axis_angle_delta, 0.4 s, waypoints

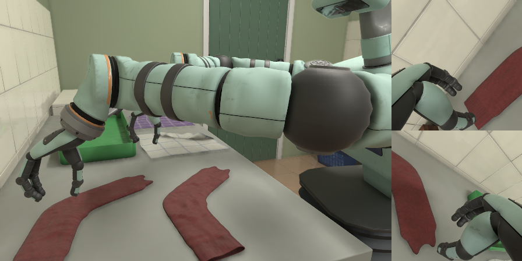R 635 -78 123, 2 0 -100, 96 -29 2, 40, tips 13 13 104, 18 66 105, 3 65 105. L 750 193 124, 2 0 -100, -100 -9 -2, 40, tips 12 -13 104, 18 -65 105, 4 -66 105. Base. Camera 554 628 346, -7 -96 -28, -100 7 0

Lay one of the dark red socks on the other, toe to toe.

right position: 3.7 1.1 -8.9; rotation: 0.50 0.51 -0.70 0.7; gripper: 4.1; thumb: 0.0 -0.1 0.0; index: 0.0 0.0 0.0; middle: 0.0 0.0 0.0
left position: 3.9 1.0 -9.0; rotation: -0.75 0.17 0.64 0.1; gripper: 4.0; thumb: 0.0 0.0 0.0; index: 0.0 0.0 0.0; middle: 0.0 0.1 0.0
base: 0.0 0.0 0.0
